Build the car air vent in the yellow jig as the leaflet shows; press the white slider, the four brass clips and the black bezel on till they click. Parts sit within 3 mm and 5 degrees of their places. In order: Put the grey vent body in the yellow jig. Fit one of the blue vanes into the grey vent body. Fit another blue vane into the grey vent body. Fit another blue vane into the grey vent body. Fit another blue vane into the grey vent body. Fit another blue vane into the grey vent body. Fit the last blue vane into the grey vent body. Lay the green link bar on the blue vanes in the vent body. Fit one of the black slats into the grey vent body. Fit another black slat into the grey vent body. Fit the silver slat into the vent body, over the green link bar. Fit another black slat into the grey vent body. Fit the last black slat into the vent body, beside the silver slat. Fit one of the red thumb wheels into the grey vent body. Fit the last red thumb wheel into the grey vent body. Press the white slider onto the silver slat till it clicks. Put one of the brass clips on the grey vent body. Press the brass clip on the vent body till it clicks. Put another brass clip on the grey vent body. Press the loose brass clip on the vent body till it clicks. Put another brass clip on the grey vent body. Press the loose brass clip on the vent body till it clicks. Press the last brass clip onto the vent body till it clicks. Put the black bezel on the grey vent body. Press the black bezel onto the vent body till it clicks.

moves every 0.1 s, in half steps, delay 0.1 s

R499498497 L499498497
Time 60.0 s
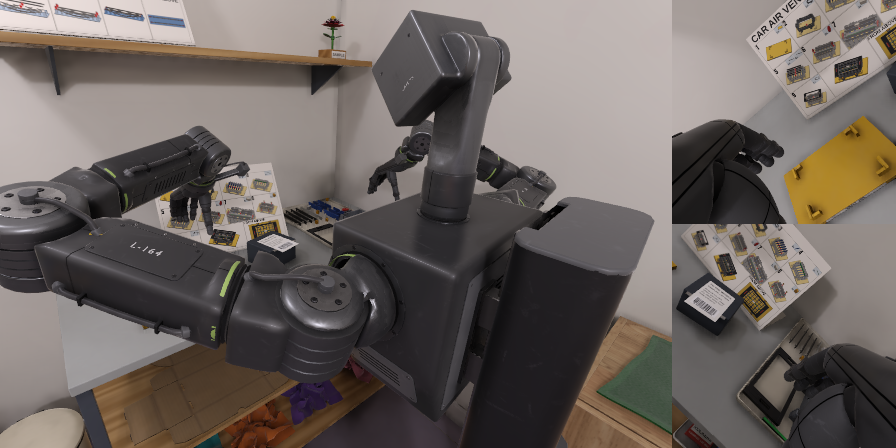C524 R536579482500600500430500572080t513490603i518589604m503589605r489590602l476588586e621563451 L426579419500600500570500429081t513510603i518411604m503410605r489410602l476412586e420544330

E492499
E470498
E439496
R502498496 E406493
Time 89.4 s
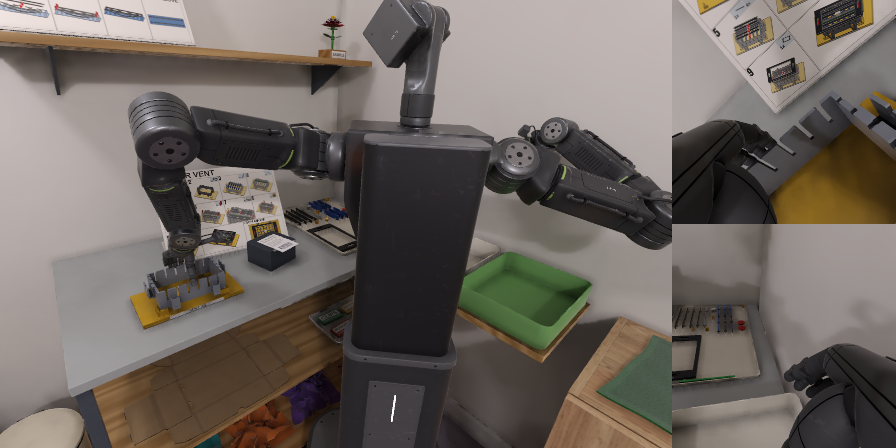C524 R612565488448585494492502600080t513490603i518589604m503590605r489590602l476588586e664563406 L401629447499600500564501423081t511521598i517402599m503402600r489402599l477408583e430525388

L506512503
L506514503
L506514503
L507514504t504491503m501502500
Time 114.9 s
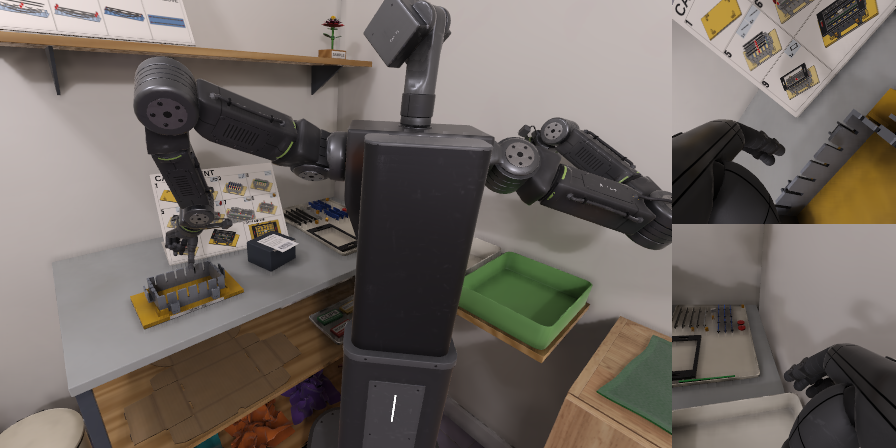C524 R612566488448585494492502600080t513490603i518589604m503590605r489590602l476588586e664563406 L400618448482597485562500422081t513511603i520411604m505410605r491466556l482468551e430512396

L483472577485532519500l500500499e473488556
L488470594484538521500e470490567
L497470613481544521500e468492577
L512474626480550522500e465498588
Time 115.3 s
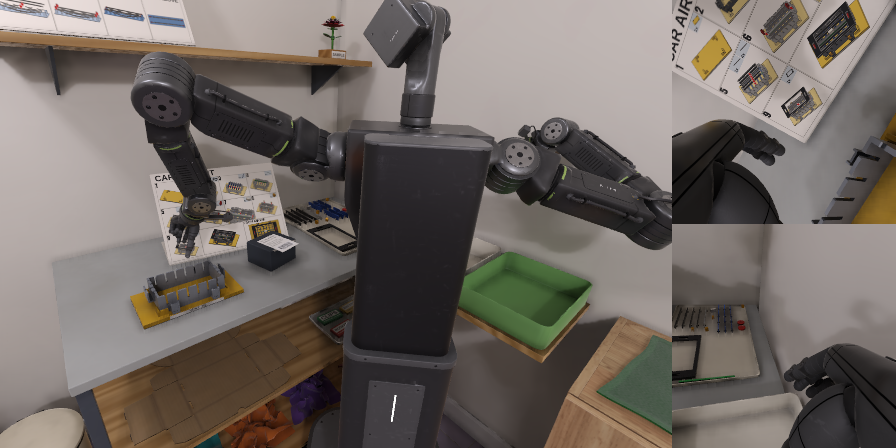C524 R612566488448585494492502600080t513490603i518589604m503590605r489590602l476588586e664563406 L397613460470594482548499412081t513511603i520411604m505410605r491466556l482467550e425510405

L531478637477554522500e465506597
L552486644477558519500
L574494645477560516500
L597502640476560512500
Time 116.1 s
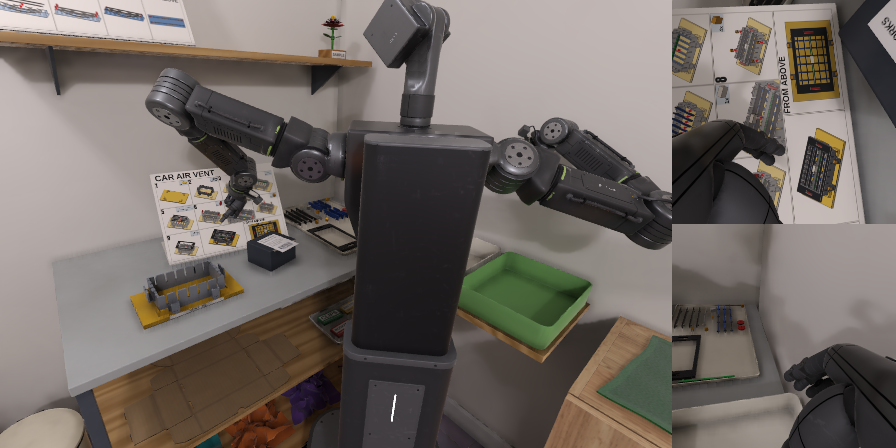C524 R612566488448585494492502600080t513490603i518589604m503590605r489590602l476588586e664563406 L421610507442581489483474405081t513511603i520411604m505410605r491466556l482468550e414521443

L641504561478556485500e486588555
L632498543479554481500e491594539
L615490528482550478500e495592527
L599482517485548476500e497588506
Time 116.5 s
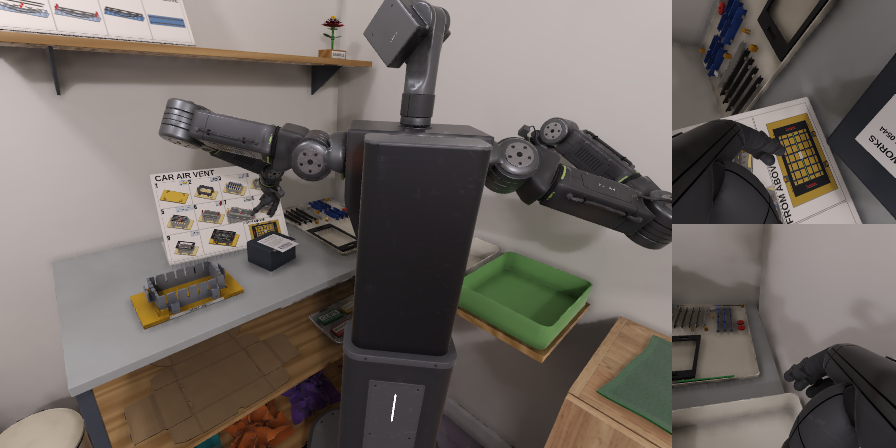C524 R613566488448585494492502600080t513490603i518589604m503590605r489590602l476588586e664563406 L442612518445583495455465418081t513511603i520411604m505410605r491466556l482468550e412533450

L578474506488544476500e496586493
L558470497492542474500e500578483
L536468491494538476500e502572473
L517466486496532476500e504570463
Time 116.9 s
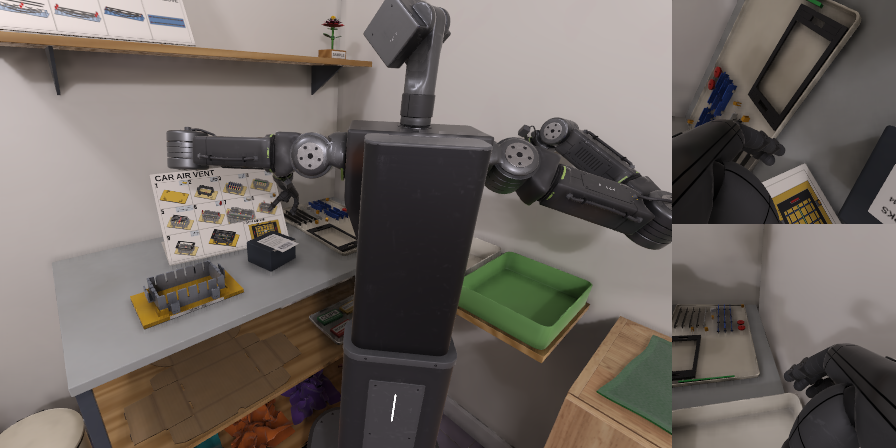C524 R613566488448585494492502600080t513490603i518589604m503590605r489590602l476588586e664563406 L458608520458591502428468439081t513511603i520411604m505410605r491466556l482468550e412550449

L503464483499528479500e504562458
L492466480502524482500e505550456
L485468478503522486500e505540456
L481472480505518487500e505530459
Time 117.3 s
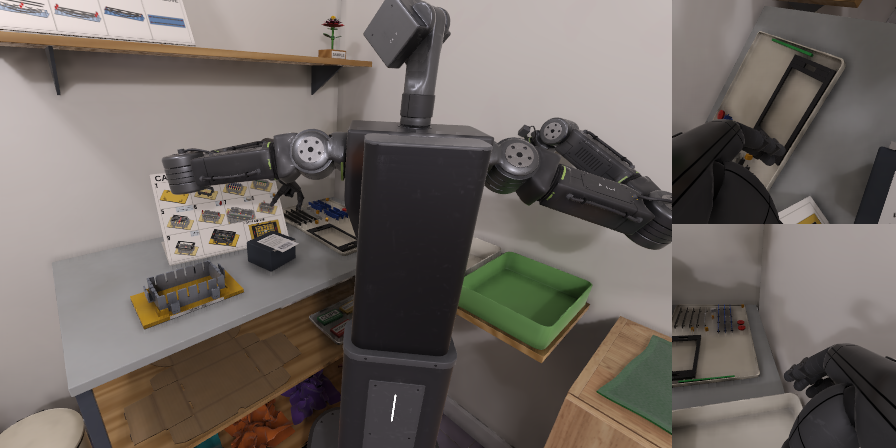C524 R613566488448585494492502600080t513490603i518589604m503590605r489590602l476588586e664563406 L459602517470595508415477452081t513511603i520411604m505410605r491466556l482468550e413560441

L481476480504514490500e505522465
L483480483504510493500e504514472
L488486487502506496500
L492490491501504499500
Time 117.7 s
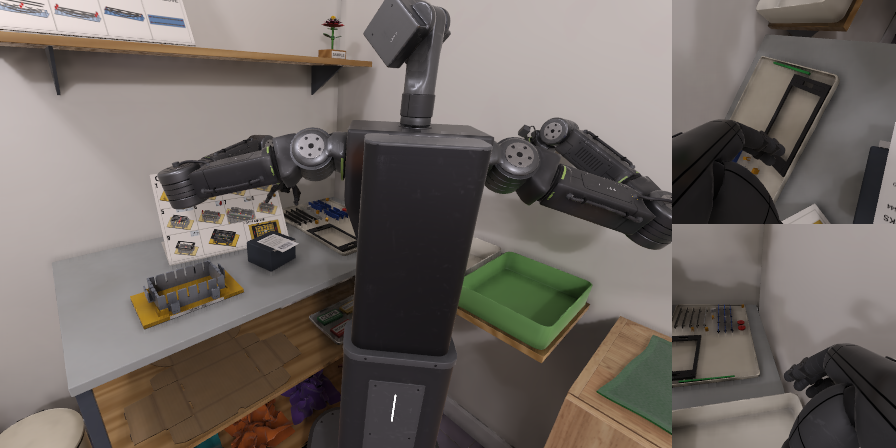C524 R612566488448585494492502600080t513490603i518589604m503590605r489590602l476588586e664563406 L457599515476596512411483458081t513511603i520411604m505410605r491466556l482468550e413563437

hold
hold
hold
hold
hold
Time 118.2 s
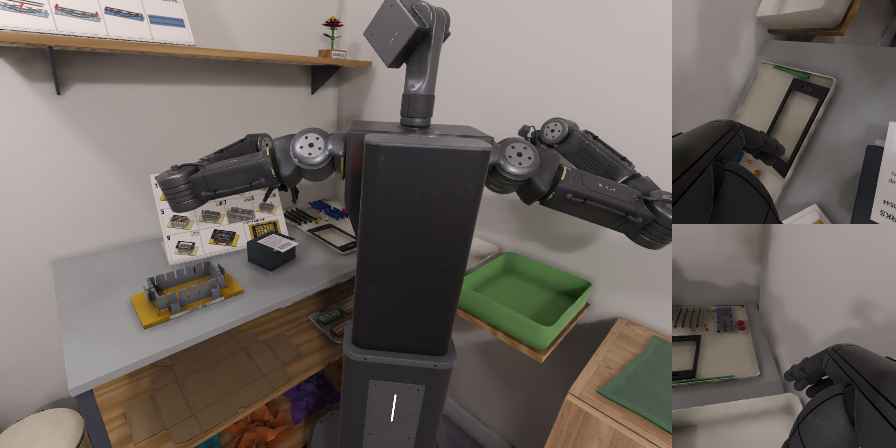C524 R612566488448585494492502600080t513490603i518589604m503590605r489590602l476588586e664563406 L456598514477596513410484459081t513511603i520411604m505410605r491466556l482468550e413564435

hold
L500500497
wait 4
B500500497
B502500486
B503499470
B505498455
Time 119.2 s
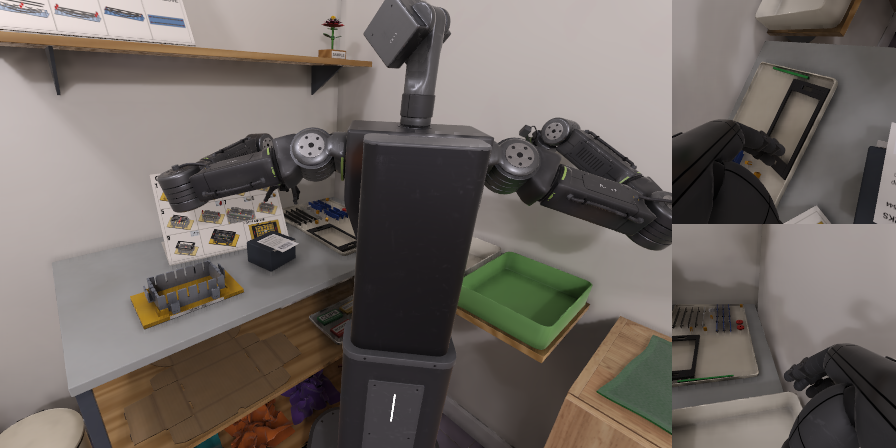C524 R614565487448585495493502600080t513490603i518589604m503590605r489590602l476588586e664563404 L457598515477596514409484461081t513511603i520411604m505410605r491466556l482468550e414564437

B506498443
B507498436
B507497433
B507497434
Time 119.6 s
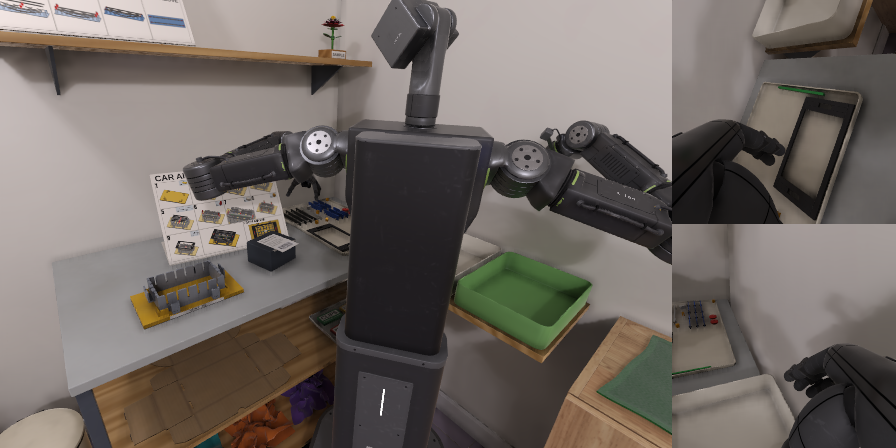C524 R626566476448585503510502600080t513490603i518589604m503590605r489590602l476588586e661563386 L476598529480596517404484476081t513511603i520411604m505410605r491466556l482468550e420564460

B507498440
B506498450
B504499464
B502499481
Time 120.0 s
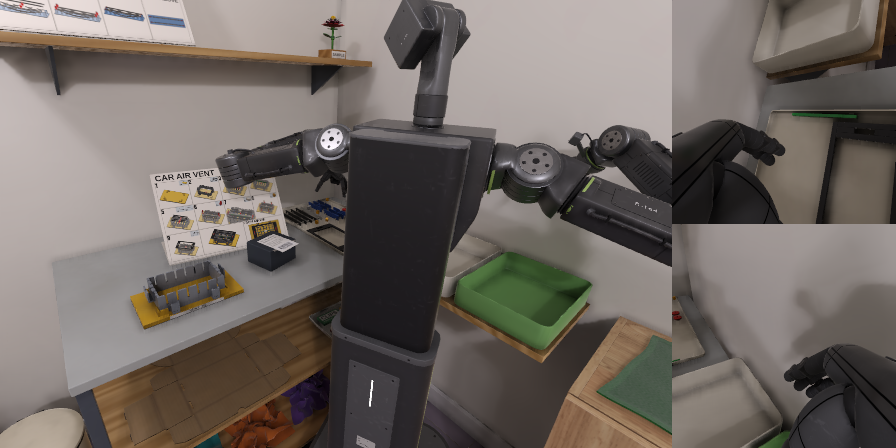C524 R638566461449585514529502596080t513490603i518589604m503590605r489590602l476588586e655563365 L502598542483596521401484495081t513511603i520411604m505410605r491466556l482468550e434564486

B500500494
B500500498
B501501495
B501501492
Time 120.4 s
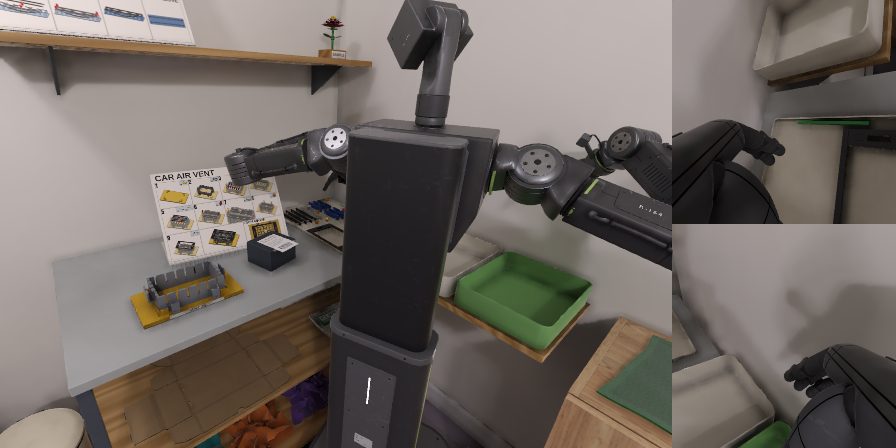C524 R639565458450585515531502595080t513490603i518589604m503590605r489590602l476588586e654563363 L504598543484596521401484498081t513511603i520411604m505410605r491466556l482468550e435564488

B501502490
B502502488
B502502486
B502502485
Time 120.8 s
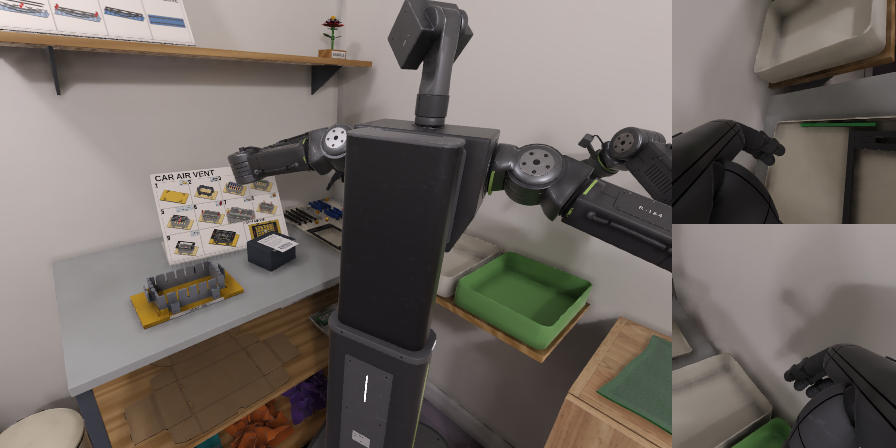C524 R640566457450585516534502594080t513490603i518589604m503590605r489590602l476588586e652563361 L508598545484596522401484501081t513511603i520411604m505410605r491466556l482468550e437564491

B502502484
B503502483
B503502484
B502502484
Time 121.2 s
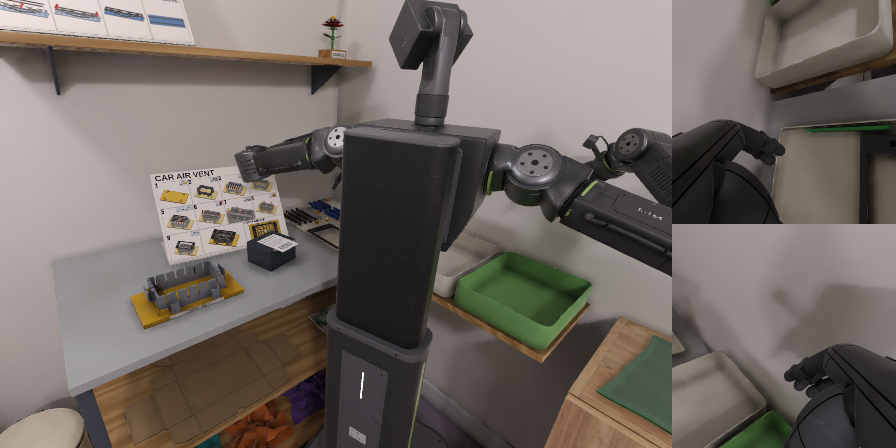C524 R641566453451585519538502592080t513490603i518589604m503590605r489590602l476588586e649563357 L514598548485596522401484505081t513511603i520411604m505410605r491466556l482468550e440564498

B502502485
B502502487
B502502489
B501502491
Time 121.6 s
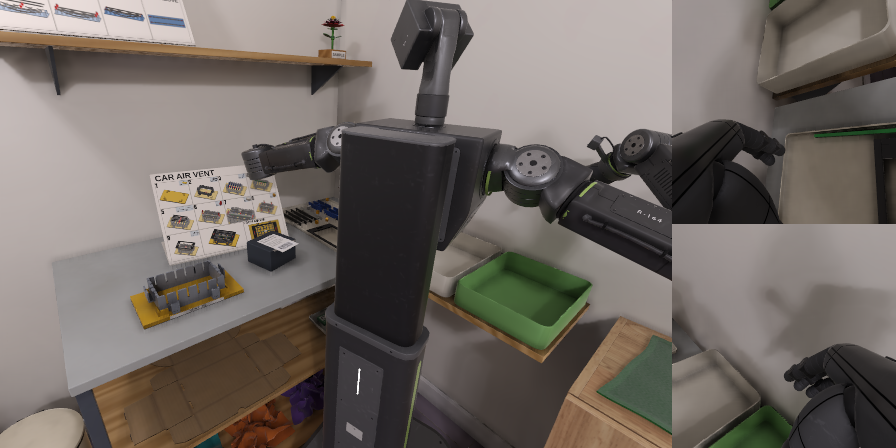C524 R642566450452585521542502591080t513490603i518589604m503590605r489590602l476588586e646563353 L519598550486596523402484510081t513511603i520411604m505410605r491466556l482468550e443564503

B501501493
B500500495
hold
hold
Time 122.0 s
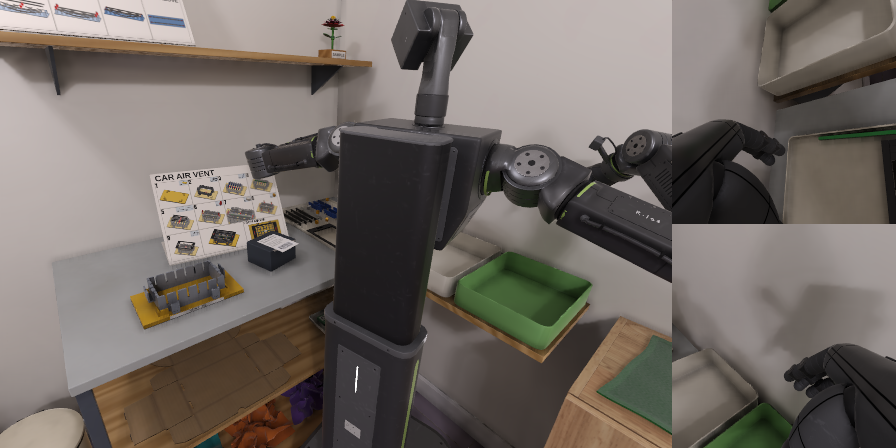C524 R643566448452585522545502590080t513490603i518589604m503590605r489590602l476588586e644563352 L522598552487596523402484512081t513511603i520411604m505410605r491466556l482468550e445564506

hold
hold
hold
hold
hold
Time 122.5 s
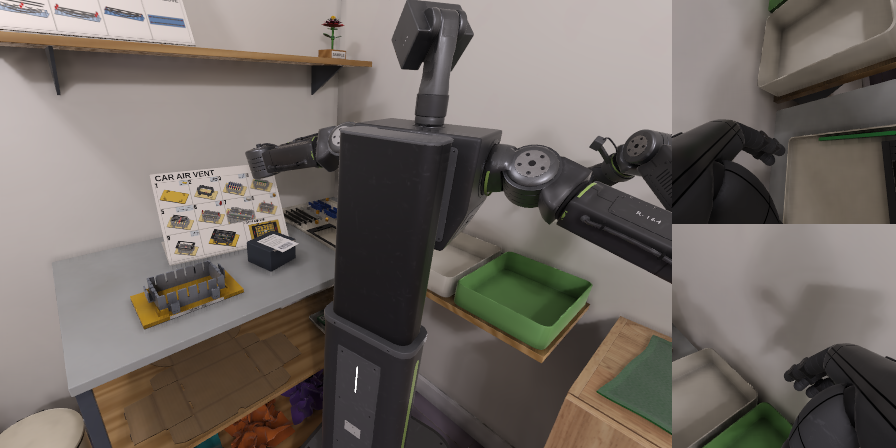C524 R643566448452585522545502590080t513490603i518589604m503590605r489590602l476588586e644563351 L522598551487596523402484512081t513511603i520411604m505410605r491466556l482468550e445564506

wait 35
B500501496
B500501492
B500501492
hold
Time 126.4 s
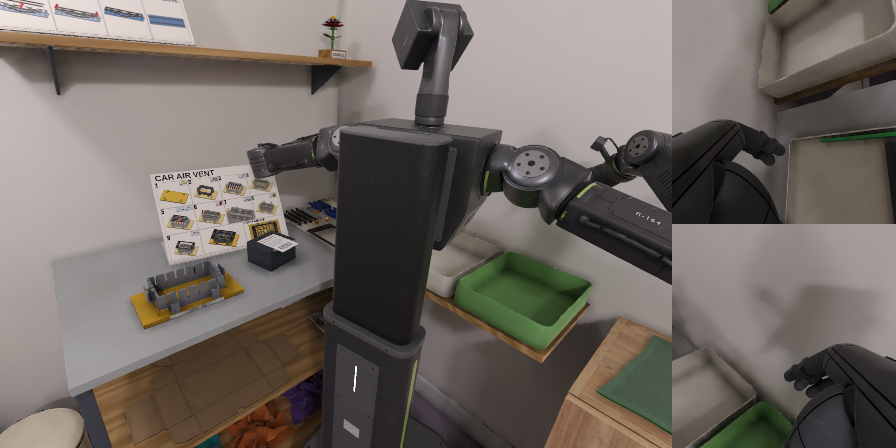C524 R643566447453585523546502589080t513490603i518589604m503590605r489590602l476588586e643563350 L524598552487596523402484514081t513511603i520411604m505410605r491466556l482468550e446564507

hold
hold
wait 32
L496512517499490496500t500492501i500506501m500504500e498496500
L490524539496478491500t500486501i500512501m500509500e497496497
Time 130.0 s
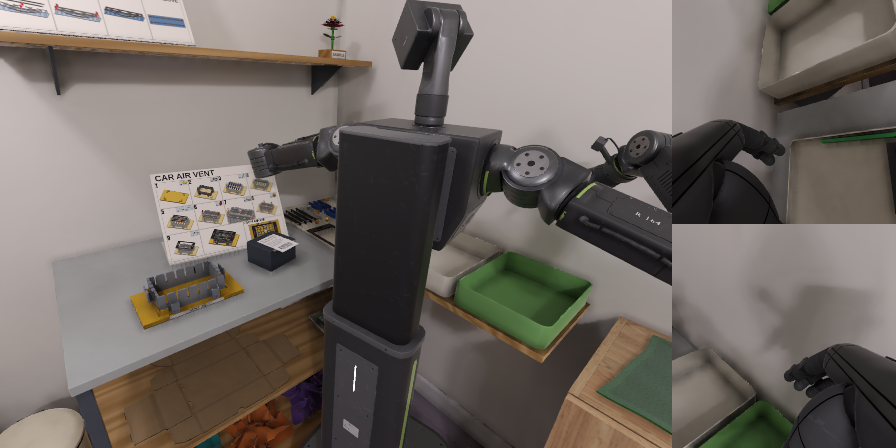C524 R643566446453585523546502589080t513490603i518589604m503590605r489590602l476588586e642563350 L524598552487596523402484514081t513511603i520411604m505410605r491466556l482468550e446564508

L485536560495468486500t500483501i500515501m500513500
L482544572494462484500t500485500i500512500m500513500
L481548578494458482500t500486500i500512500m500512500
L480550580494456482500t500487500i500512500m500512500
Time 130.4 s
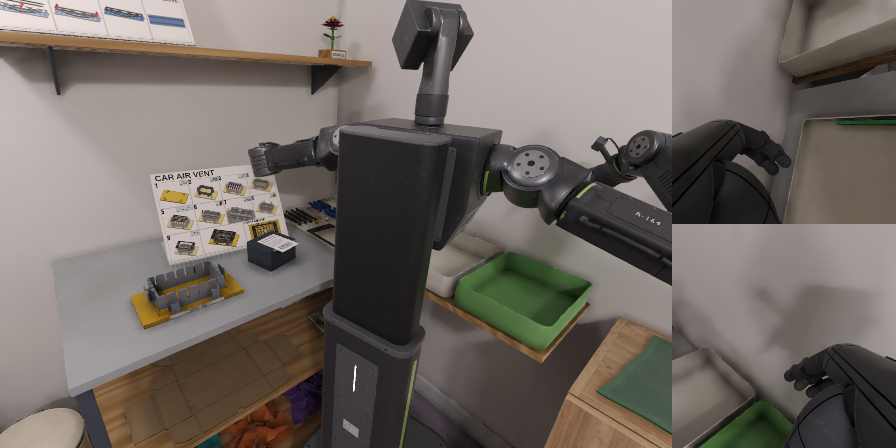C524 R643566446453585523546502589080t513490603i518589604m503590605r489590602l476588586e642563350 L522604562491598518400492496054t513492604i520427605m505425605r491466556l482468550e446564508

L478550579496456483500t500488500i500512500m500512500
L478552581496456483500t500490500i500512500m500512500
L477556585494456482500t500491500i500512500m500512500
L476560589494456484500t500492500i500505500m500512500e520490534
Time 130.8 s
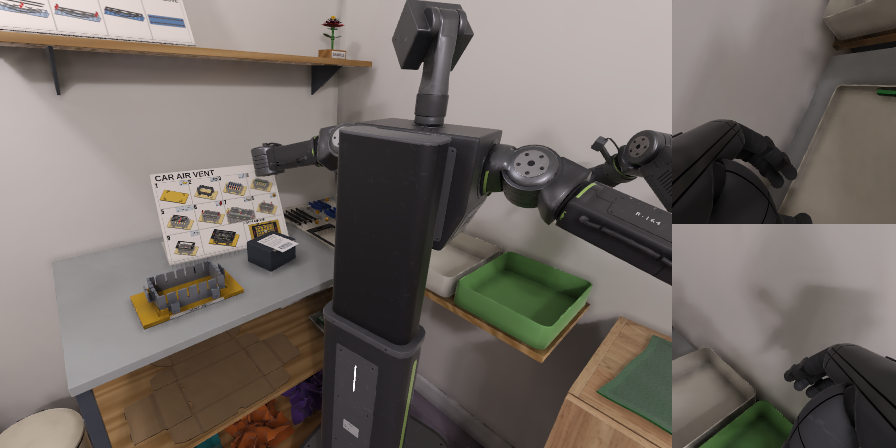C524 R643566446453585523546502589080t513490603i518589604m503590605r489590602l476588586e642563350 L519613576497599512404501471026t513479604i520442605m505439605r491466556l482468550e448564510

L472564594494454484500t500498500i500505500m500505500
L470564596496454484500t500498500m500504500
L471562590496458484500t500498499i500504499m500502499
L476558581497464487500t501485495i499508497m500508497r500500498l500499498
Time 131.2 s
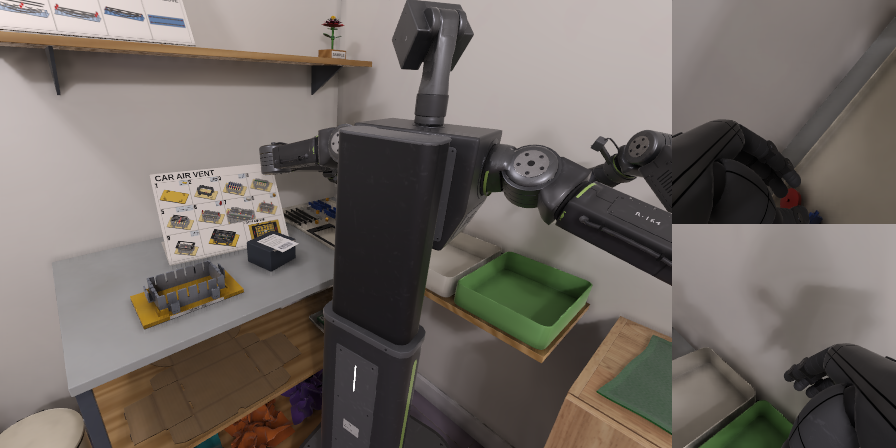C524 R643566447453585523546502589080t513490603i518589604m503590605r489590602l476588586e642563350 L514624591504600508415508447014t513474604i520448606m505447605r491466556l482468550e452565516

L482552565498476491500t500499500i500502500m500501500r501500500l500499500
L488544548t501490496i499505498m500505498r500500499l500500499
L495528530t499507503i501496502m500497502r500500501l500500501
hold
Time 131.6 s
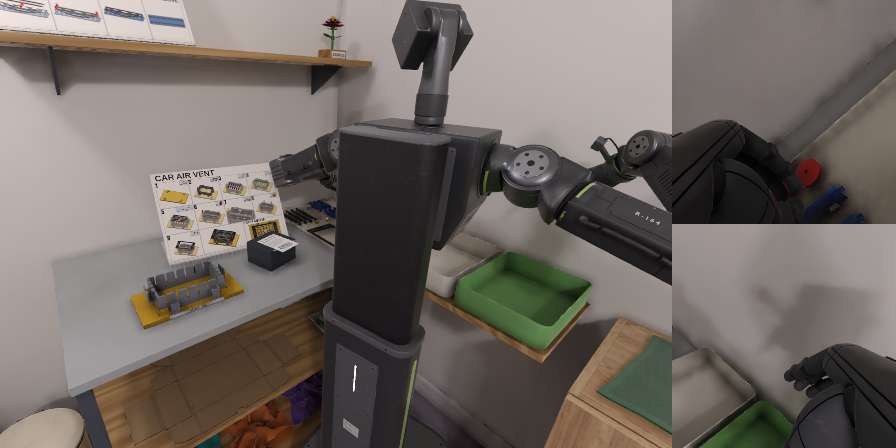C524 R643566447453585523546502589080t513490603i518589604m503590605r489590602l476588586e642563350 L511632602508599506423511437001t513466602i519453604m505452603r492466555l482467549e460575519

Lt499507503
hold
hold
hold
L500516500
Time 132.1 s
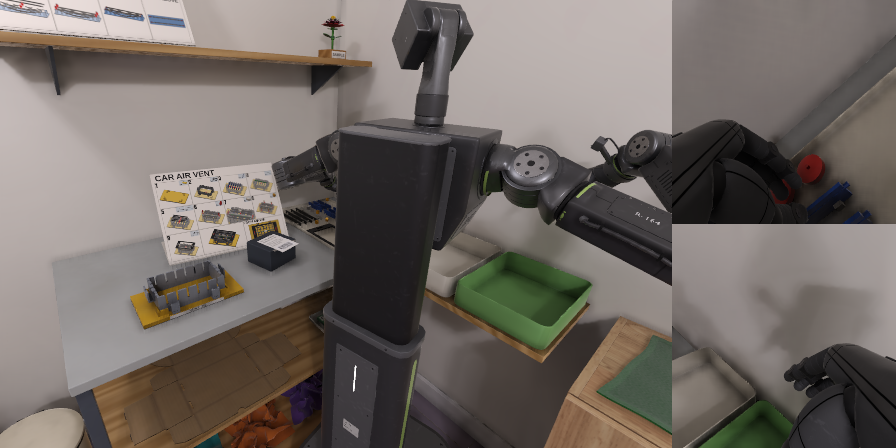C524 R643566446453585523546502589080t513490603i518589604m503590605r489590602l476588586e642563350 L511633603508599507424511436011t512472605i520449606m505449605r492466555l482467550e462577520

L500532500
L500540498
L500538498
L500524498
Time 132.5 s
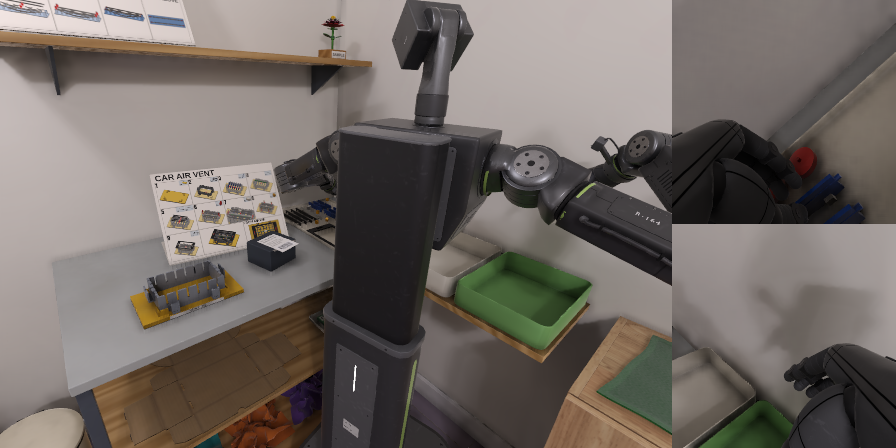C524 R643566447453585523546502589080t513490603i518589604m503590605r489590602l476588586e642563350 L512639603508599507424511436011t512472605i520449606m505449605r492466555l482467550e465581520

hold
hold
L499500498
Lt500496500i500504500m500503500
Lt500494500i500507500m500505500
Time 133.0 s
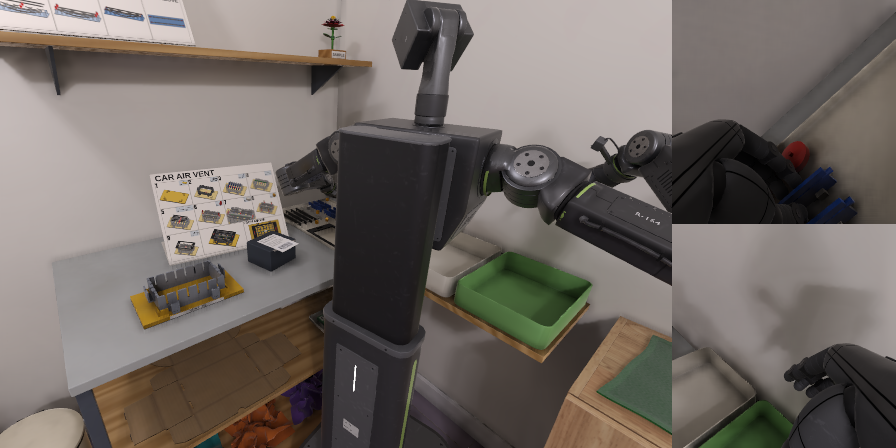C524 R643566446453585523546502589080t513490603i518589604m503590605r489590602l476588586e642563350 L512641603508599507424511436011t512472605i520449606m505449605r492466555l482467550e465582520

Lt500494500m500505500
Lt500494500i500506499m500505500
Lt500498499i499503499
Lt501493497i499505498m500502498l501500499
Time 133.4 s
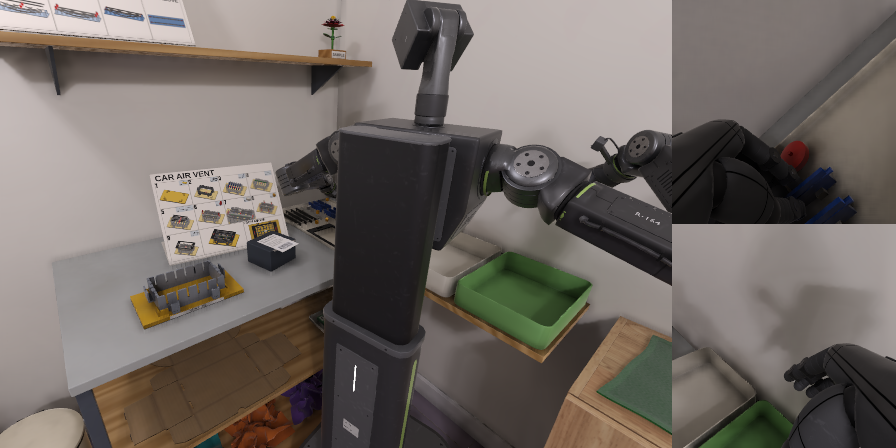C524 R643566446453585523546502589080t513490603i518589604m503590605r489590602l476588586e642563350 L511641603508599507424511436001t512468606i521455606m505454606r492466555l482467550e465582520

Lt501489495i498506497m500503497r500500498l501500498
Li499506498
Lr500500497l501500498
Lt501491497i498506498l500500498
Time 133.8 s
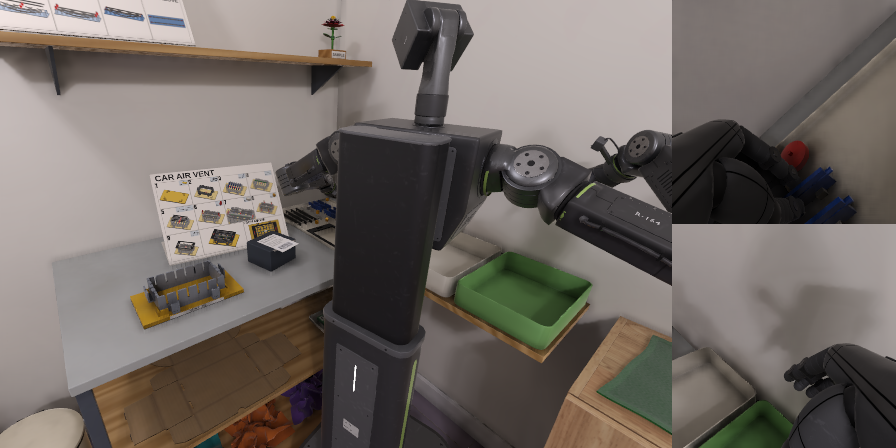C524 R643566446453585523546502589080t513490603i518589604m503590605r489590602l476588586e642563350 L511641603508599507424511436000t512467604i521455606m505454605r492466554l482467549e465582520

Lr500500498
L500488498t501493498i498505498m500503499r500500498l500500498
L500470498t501494498m500502499r500500498
L499456498t501495499i499504499m500501500r500499498l500499498
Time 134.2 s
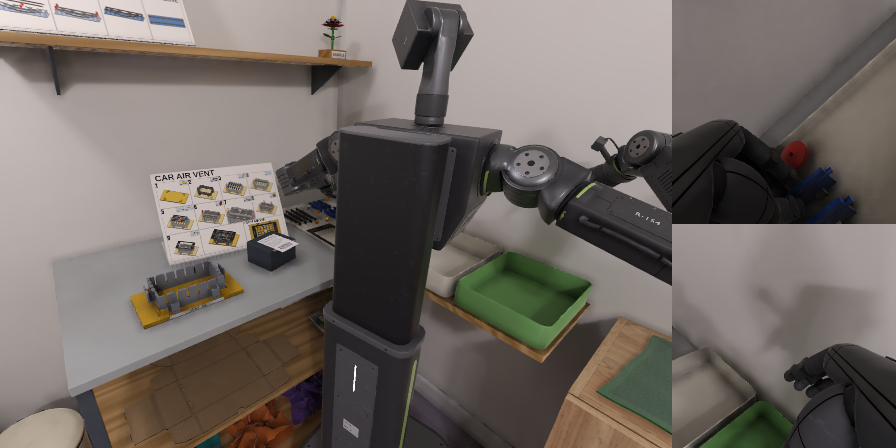C524 R643566446453585523546502589080t513490603i518589604m503590605r489590602l476588586e642563350 L512641603508599507424511436000t512467604i520455606m505454605r492467552l482467547e465581520

L499450498t501495499i499503499r500499499l500499499
L499458498t501496499r500499500l500500501
Lr500499501
Li500502499r500500502
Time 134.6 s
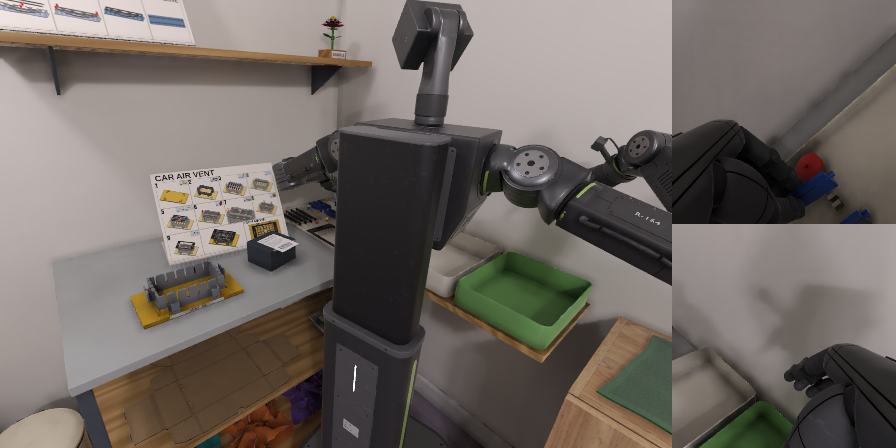C524 R643566446453585523546502589080t513490603i518589604m503590605r489590602l476588586e642563350 L511633603508599507424511436001t512468605i520455606m506453605r492466550l482466545e462577520

L500496500t501496499l500500501
hold
hold
L500482484r500500501l501500501
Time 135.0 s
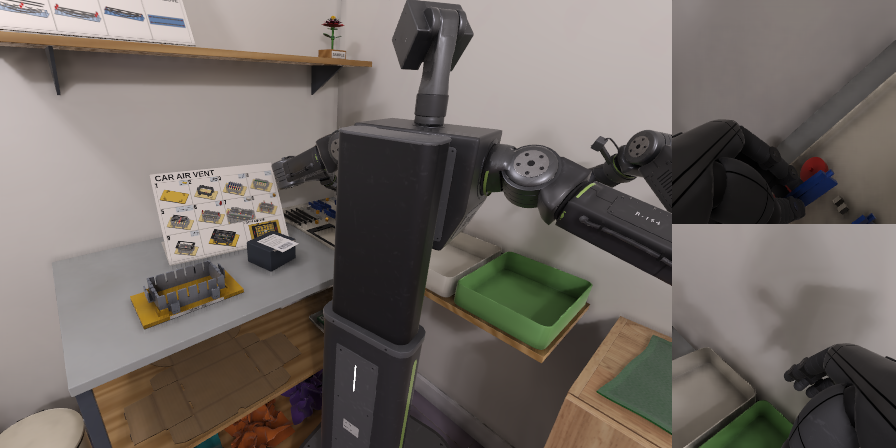C524 R643566447453585523546502589080t513490603i518589604m503590605r489590602l476588586e642563350 L512632603508599507424511436001t512468605i521455606m506453605r492466552l482466547e462577520

L502464468500500502500
L509454447498506510500
L518454430495512519500
L525456418491518527500e466404506
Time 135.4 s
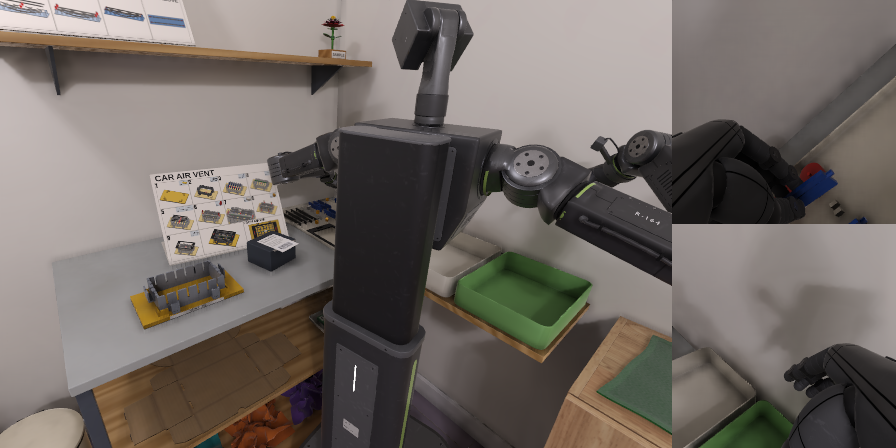C524 R643566446453585523546502589080t513490603i518589604m503590605r489590602l476588586e642563350 L512627598505600507422508437001t512468605i521455606m506453605r492466553l482466548e455568518

L529460408490522532500
L529464402489524536500e489400518
L528468398489526536500e493426511
L520470394487528534500e489478493
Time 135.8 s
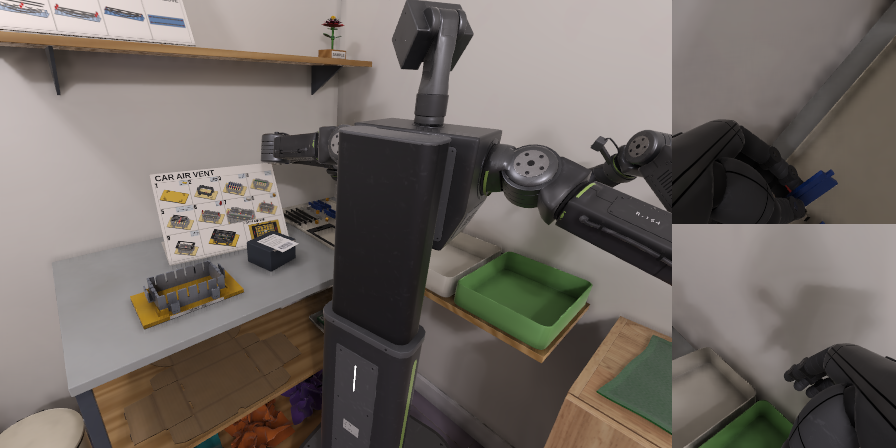C524 R643566447453585523546502589080t513490603i518589604m503590605r489590602l476588586e642563350 L516621585489599503416493446001t512468605i521455606m506453605r492466553l483466548e452555520

L513472392484532529500e486520480
L501474391483534525500e484540471
L494476391482536522500
L488482390483536520500
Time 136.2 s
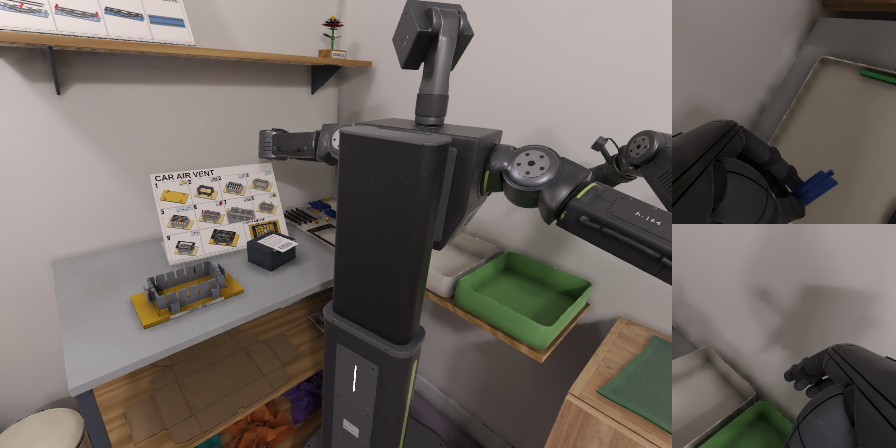C524 R643566446453585523546502589080t513490603i518589604m503590605r489590602l476588586e642563350 L518616565470596499411472465001t512468605i521455606m506453605r492466553l483466548e450557516

L487484394483536520500e484504480
L490488409483530516500e488490489
L493490430486522513500e493486496
L494494459e497492497
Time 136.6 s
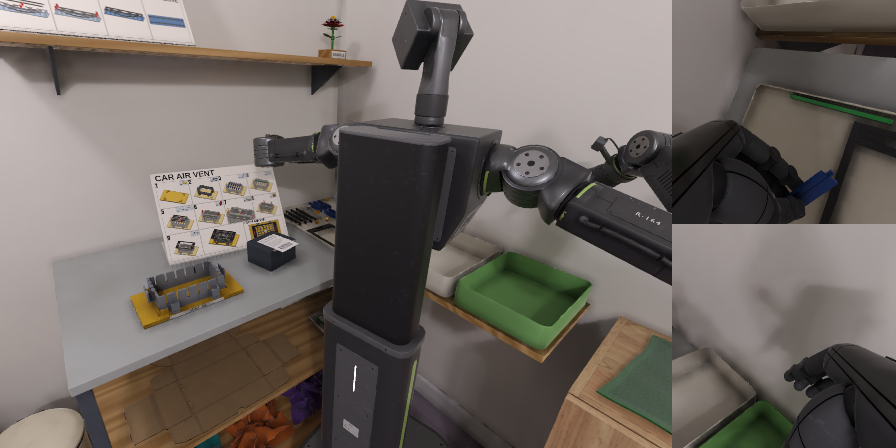C524 R643566446453585523546502589080t513490603i518589604m503590605r489590602l476588586e642563350 L516614549460592498409460485001t512468605i521455606m506453605r492466553l483466548e448558513

L497496481495506503500
hold
hold
hold
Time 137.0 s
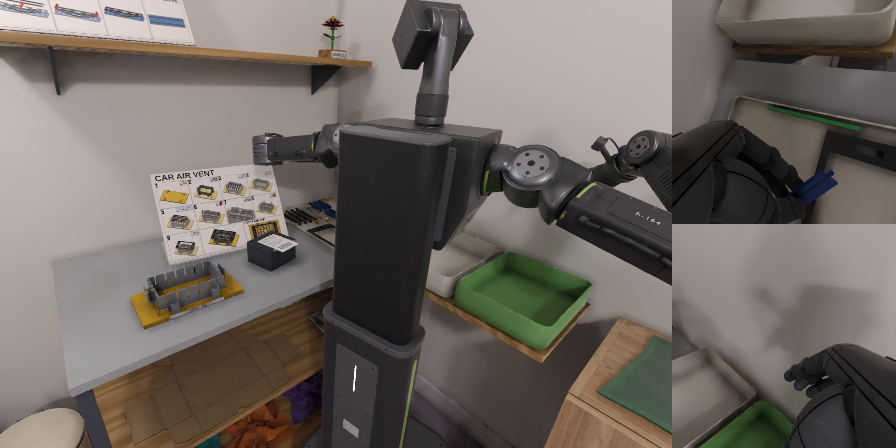C524 R643566446453585523546502589080t513490603i518589604m503590605r489590602l476588586e642563350 L516613545458591497410458490001t512468605i521455606m506453605r492466553l483466548e447557513

B499500501
B493501509
B482503524
B470505541
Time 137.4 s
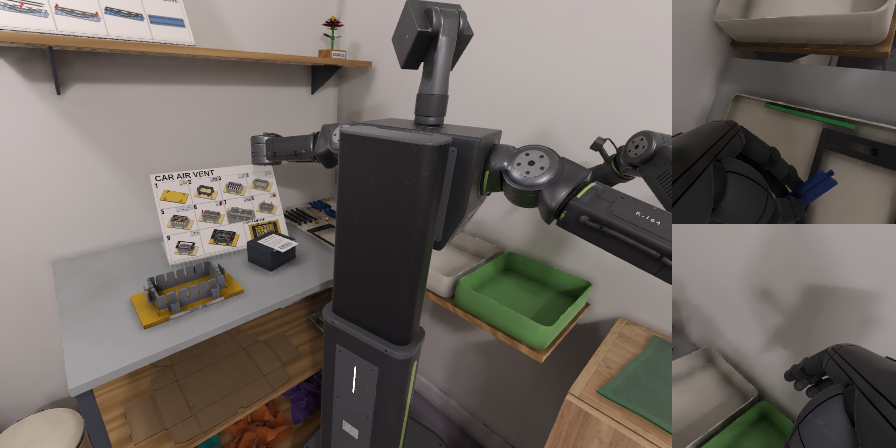C524 R642566448452585522544502590080t513490603i518589604m503590605r489590602l476588586e642563350 L513613544458591495410458488001t512468605i521455606m506453605r492466553l483466548e446557511

L490498493 B460506554
B453507562
B451507566
B453507564
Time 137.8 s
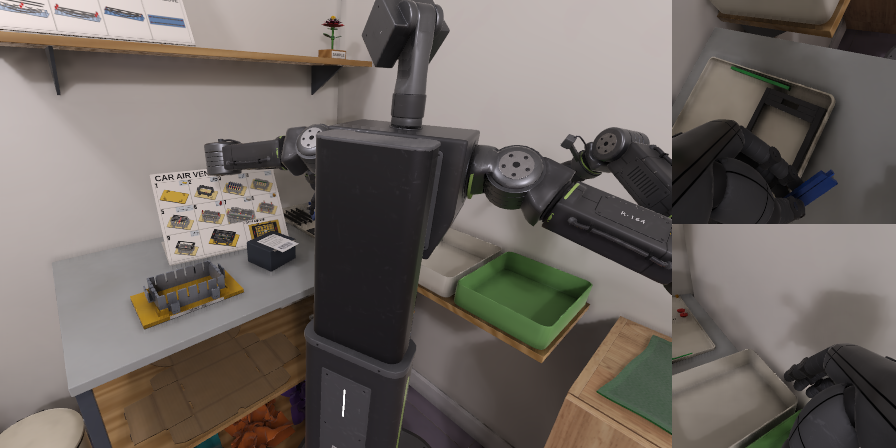C524 R619565450449585512526502597080t513490603i518589604m503590605r489590602l476588586e639563356 L474613520460591488414458471001t512468605i521455606m506453605r492466553l483466548e415558473

B458506557
B466505546
B477504531
B489502515
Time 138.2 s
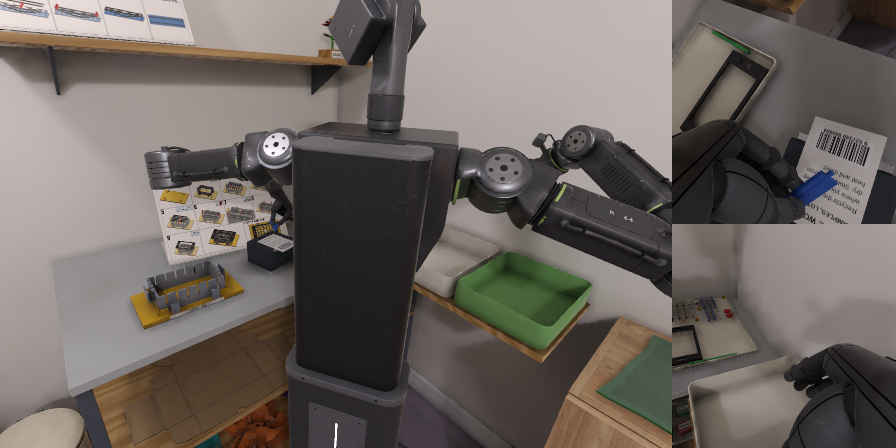C524 R605565450448585505513502599080t513490603i518589604m503590605r489590602l476588586e638563360 L452613500462591483419459459001t512468605i521455606m506453605r492466553l483466548e400557449

L504500505499500502500 B493504511
B487509521
B476515538
B466520552
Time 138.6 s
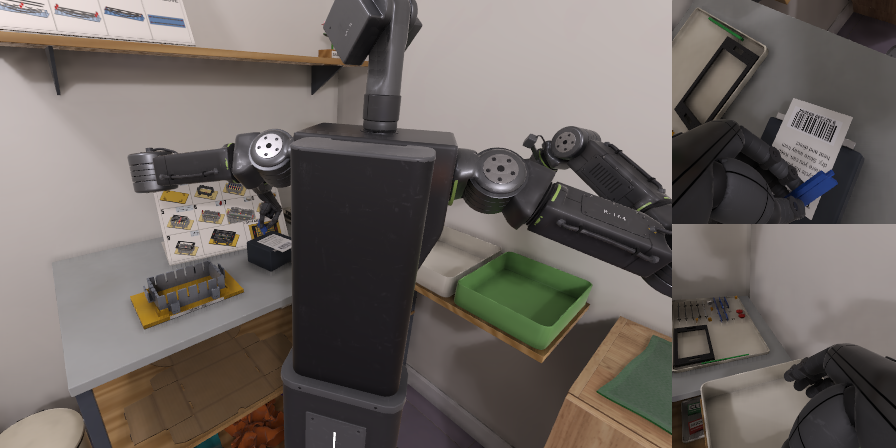C524 R599567454447585502507503600080t513490603i518589604m503590605r489590602l476588586e636563362 L443613493462590480422457455001t512468605i521455606m506453605r492466553l483466548e393557438

B459523562
B456524566
L503500500 B457524565
B462522559
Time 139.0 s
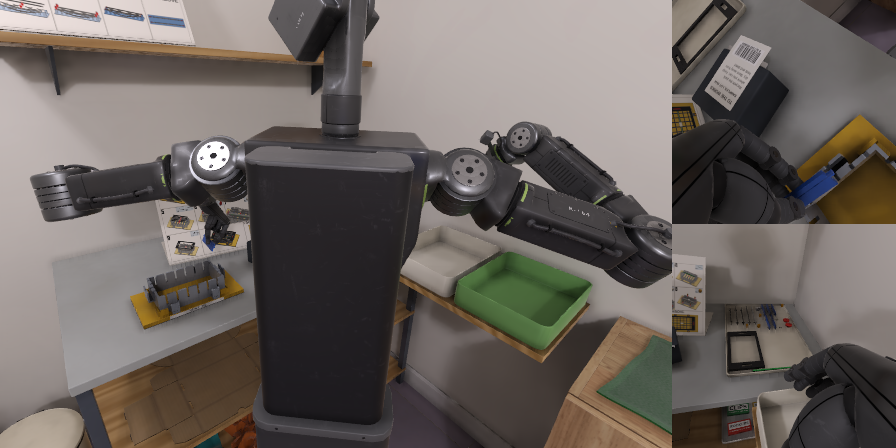C524 R570565451448585493488502599080t513490603i518589604m503590605r489590602l476588586e626563370 L409613461468591474431458441001t512468605i521455606m506453605r492466553l483466548e374558401

B469518548
B478513534
B489506517
hold
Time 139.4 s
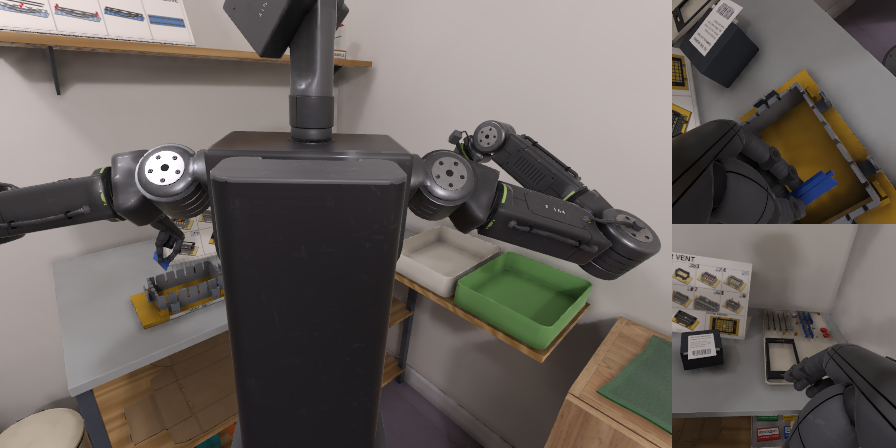C524 R552565447450585486476502597080t513490603i518589604m503590605r489590602l476588586e617563375 L392613437471591470439458432001t512468605i521455606m506453605r492466553l483466548e363557370

hold
hold
hold
hold
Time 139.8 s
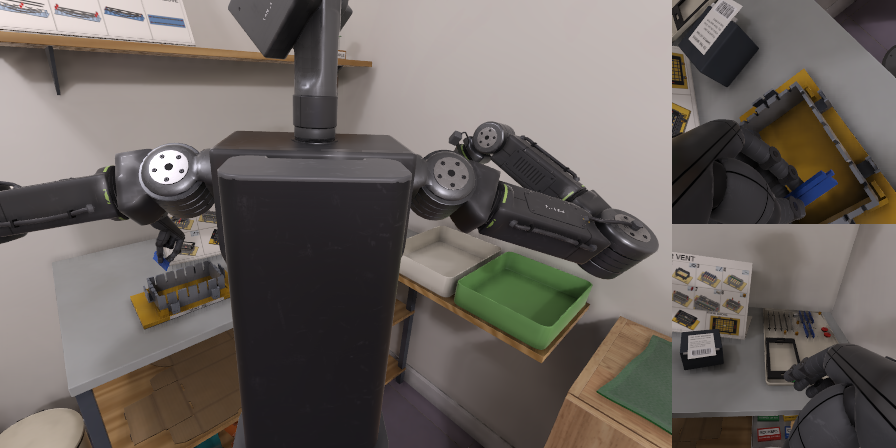C524 R553566449450585485476502597080t513490603i518589604m503590605r489590602l476588586e616563376 L393613438471591469440458433001t512468605i521455606m506453605r492466553l483466548e362557368

hold
hold
hold
L494518502504512499500
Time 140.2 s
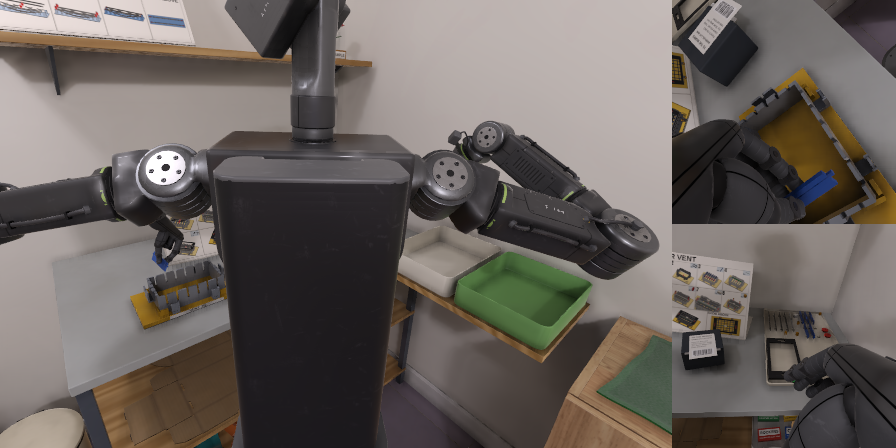C524 R553566448450585486476502597080t513490603i518589604m503590605r489590602l476588586e616563376 L392613437471591469440458432001t512468605i521455606m506453605r492466553l483466548e362557368

L487536499512522499500
L488544486512518504500
L494540470511506509500
L496538462
